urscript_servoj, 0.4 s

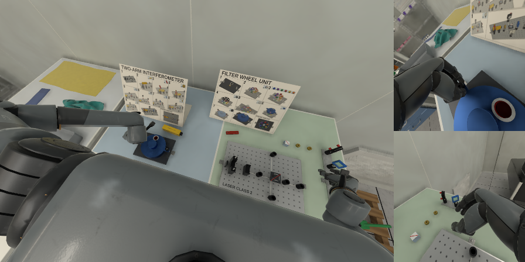R joints -46 74 -12 118 -24 -48 172, 378 -492 162, 63 11 -77, 16 -99 0, 29, tips 17 24 124, 26 69 125, 6 70 124, -13 41 67. L joints 16 84 -64 114 -152 74 -42, 310 428 57, 0 0 -100, -19 -98 0, 12, tips 17 -31 123, 25 -60 124, 6 -61 124, -14 -43 56. Torso joints 873. Base. Head 17 62. Camera 111 19 748, 45 14 -88, 29 -96 0
servoj([-0.8036, 1.2962, -0.2181, 2.0524, -0.4156, -0.8453, 2.9971]) # right
rq_move(178) # right
set_thumb([0.017, 0.024, 0.124]) # right
set_index([0.026, 0.069, 0.125]) # right
set_middle([0.006, 0.070, 0.124]) # right
set_ring([-0.013, 0.041, 0.067]) # right
servoj([0.2710, 1.4695, -1.1110, 1.9848, -2.6565, 1.2873, -0.7275]) # left
rq_move(223) # left
set_thumb([0.017, -0.031, 0.123]) # left
set_index([0.025, -0.060, 0.124]) # left
set_middle([0.006, -0.061, 0.124]) # left
set_ring([-0.014, -0.043, 0.056]) # left
set_torso([0.873])
set_base([0.000, 0.000, 0.0000])
set_head([0.2947, 1.0836])

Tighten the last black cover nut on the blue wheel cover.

servoj([-0.8067, 1.2960, -0.2163, 2.0532, -0.4175, -0.8448, 2.9985]) # right
set_thumb([0.017, 0.023, 0.123]) # right
set_index([0.025, 0.069, 0.124]) # right
set_middle([0.006, 0.071, 0.124]) # right
set_ring([-0.013, 0.041, 0.066]) # right
servoj([0.2666, 1.4816, -1.1169, 2.0015, -2.6777, 1.2735, -0.7345]) # left
rq_move(255) # left
set_thumb([0.017, -0.043, 0.119]) # left
set_index([0.025, -0.055, 0.122]) # left
set_middle([0.006, -0.056, 0.122]) # left
set_ring([-0.013, -0.043, 0.056]) # left
set_base([0.000, 0.000, -0.0005])
